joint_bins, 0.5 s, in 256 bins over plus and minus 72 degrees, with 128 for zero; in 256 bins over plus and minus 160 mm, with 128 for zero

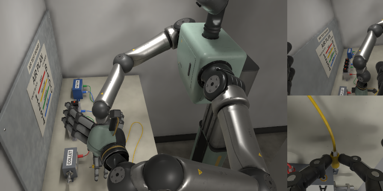R joints 68 -6 -96 62 -62 -26 47, 547 140 950, 23 14 -96, -27 96 7, 8, tips 0 -14 144, 23 77 145, 0 12 146, -23 85 141. L joints 28 79 2 93 -59 62 131, 511 359 1484, 28 -96 -10, -91 -23 -34, 126, tips 0 76 145, 23 -74 147, 0 -74 147, -23 -74 147. Torso joints 937. Base. Camera 472 839 1939, -15 -76 -63, -99 15 5

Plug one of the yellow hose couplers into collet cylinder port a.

124 119 131 101 134 129 135 0 128 128 128 128 128 128 128 128 128 128 123 130 127 128 129 128 128 128 128 255 128 128 128 128 128 128 128 128 128 128 128 128 129 128 128 128
